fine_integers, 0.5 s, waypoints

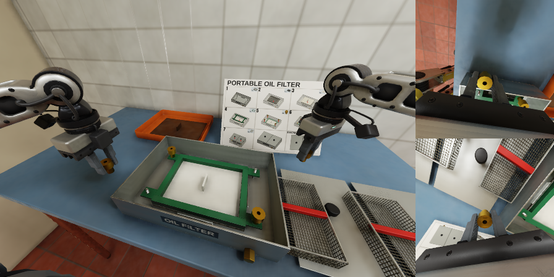R 513 -149 122, 0 0 -100, -71 71 0, 28. L 286 376 122, 0 1 -100, 100 4 0, 28. Base. Head 19 36. Camera 123 28 402, 77 26 -58, 32 -95 0
51329,-14876,12235,-12037,28994,63,2813,28566,37598,12208,-21690,-22643,-19,2816,0,0,0,3306,6205

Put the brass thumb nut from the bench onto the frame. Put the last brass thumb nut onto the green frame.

51329,-14876,12435,-12075,29014,37,1830,28566,37598,12208,-21686,-22599,79,0,-2,-1,-2,3303,6204
